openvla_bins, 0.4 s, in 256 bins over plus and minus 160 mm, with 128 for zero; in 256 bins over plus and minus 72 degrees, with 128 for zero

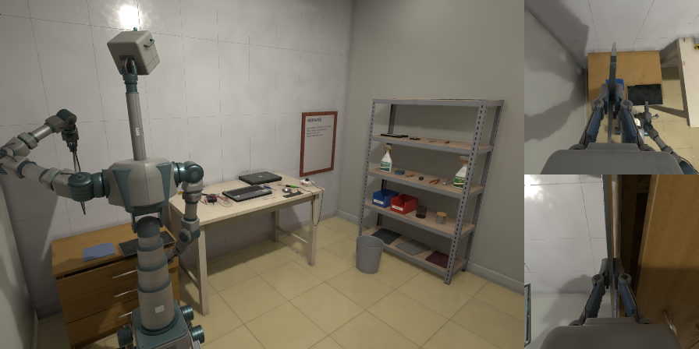R -714 466 1849, -58 -23 78, 0 96 28, 5. L -1021 -141 1556, -32 62 71, 86 -13 50, 7. Base. Camera 1532, 0 -96 -27

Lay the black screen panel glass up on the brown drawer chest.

128 135 130 128 128 128 0 128 128 128 128 128 128 1 128 128 128
